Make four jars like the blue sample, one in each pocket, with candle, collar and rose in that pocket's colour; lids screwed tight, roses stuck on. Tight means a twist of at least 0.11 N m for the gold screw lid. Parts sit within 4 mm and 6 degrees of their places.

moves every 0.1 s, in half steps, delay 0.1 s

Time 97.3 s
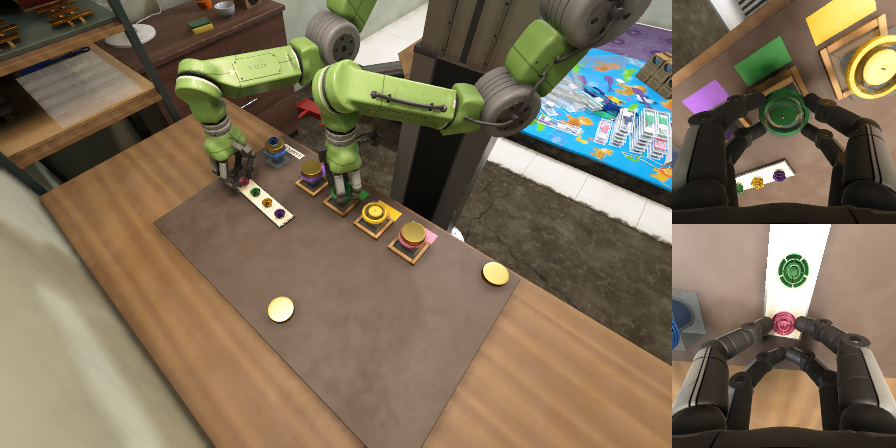C555 R433639387500600500447500415020t519483646i518518646m482507646r482496646e496580431 L498636370500600500530500405040t519528647i518472646m482472647r482528647e574586376

R562468471500476500500 Lt500501500i500499500m500499500r500501500
R572472464500474500500 Lt500502500i500498500m500498500r500502500
R575476461499474499500 L503496500t500503500i500498500m500498500r500503500
R576480460500474497500 L504472496500498500500t500505500i500495500m500495500r500505500
R576482460501474499500 L508444489500494500500t500503500i500496500r500503500
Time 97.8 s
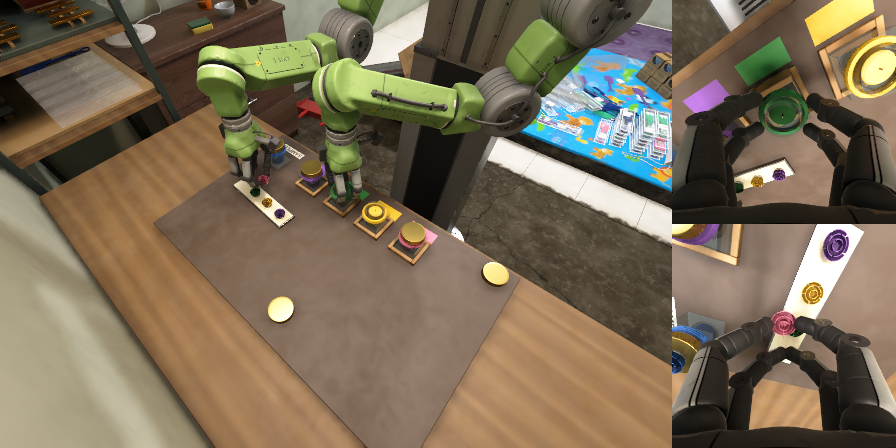C555 R449633379500600500466500406020t519483646i518518646m482507646r482496646e503579433 L498634370500600500530500405047t519532647i518469647m482469647r482532647e574585376

R576482460500474500500 L524434464500488500500t500502500r500502500
R577484461499474499500 L542440437500482500500m500499500
R577486461499474499500 L556454417500480500500
R577488461499474499500 L560466407499480499500
R576488460500474500500 L563476405500482497500
